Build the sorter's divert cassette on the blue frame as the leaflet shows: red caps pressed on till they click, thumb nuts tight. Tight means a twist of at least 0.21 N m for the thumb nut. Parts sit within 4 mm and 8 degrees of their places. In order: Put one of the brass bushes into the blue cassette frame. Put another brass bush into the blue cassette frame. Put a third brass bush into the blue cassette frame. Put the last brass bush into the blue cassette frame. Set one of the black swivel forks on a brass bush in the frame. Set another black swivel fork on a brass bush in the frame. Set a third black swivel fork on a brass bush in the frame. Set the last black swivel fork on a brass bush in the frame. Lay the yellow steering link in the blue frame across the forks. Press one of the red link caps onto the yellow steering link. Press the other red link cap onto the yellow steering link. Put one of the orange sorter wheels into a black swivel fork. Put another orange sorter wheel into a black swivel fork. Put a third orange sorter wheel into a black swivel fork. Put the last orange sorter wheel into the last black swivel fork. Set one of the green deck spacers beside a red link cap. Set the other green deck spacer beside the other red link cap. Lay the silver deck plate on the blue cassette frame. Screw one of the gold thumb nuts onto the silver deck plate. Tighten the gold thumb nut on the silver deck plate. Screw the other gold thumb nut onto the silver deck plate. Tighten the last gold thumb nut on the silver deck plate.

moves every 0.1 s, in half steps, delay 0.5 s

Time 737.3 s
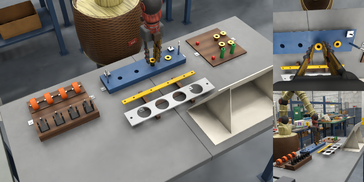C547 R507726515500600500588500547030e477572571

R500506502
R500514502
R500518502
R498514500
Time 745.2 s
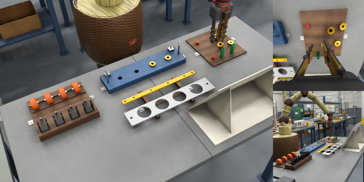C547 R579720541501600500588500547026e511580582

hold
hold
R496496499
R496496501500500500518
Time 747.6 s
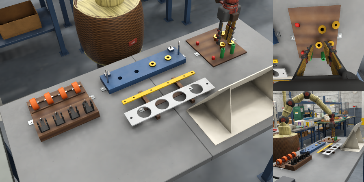C547 R593726546500600500588501547041e521588582

R498514500
R498506500
hold
hold
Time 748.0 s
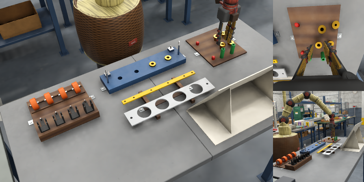C547 R593728546500600500588500547041e522589582

hold
R496496501500500498482
hold
R496496501500500500500
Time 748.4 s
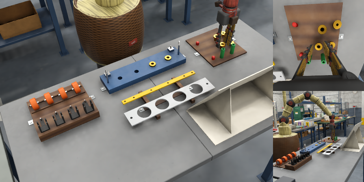C547 R593731546500600500588500547041e523590581

hold
hold
hold
hold
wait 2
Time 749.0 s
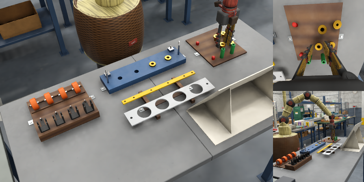C547 R593731546500600500588500547041e523590581

hold
R496492501500500500490
R496482499
R487468496
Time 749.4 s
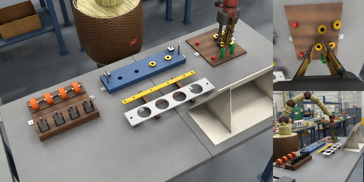C547 R593731546500600500588500547030e523590581

R472454490
R449450481
R427454473
R412460467
R404462464
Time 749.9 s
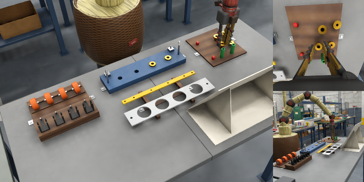C547 R592728546500600500588500547030e521589582

R399462463
R397460463
R397458463
R397458463
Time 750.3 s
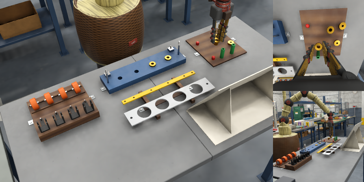C547 R580720541501600500588499547030e511580582

R397464461
R395472459
R395486459
R395500459
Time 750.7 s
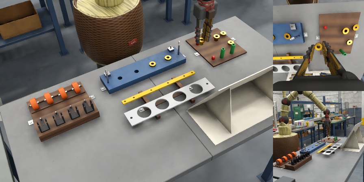C547 R560712533501600500588499547030e497573582

R393516460
R393524460
R395528459
R397528461
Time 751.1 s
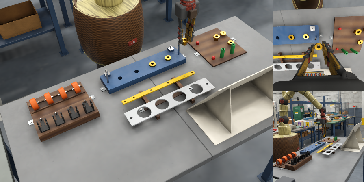C547 R539707525501600500588499547030e485567582

R397530461
R399528463
R408524465
R419522470
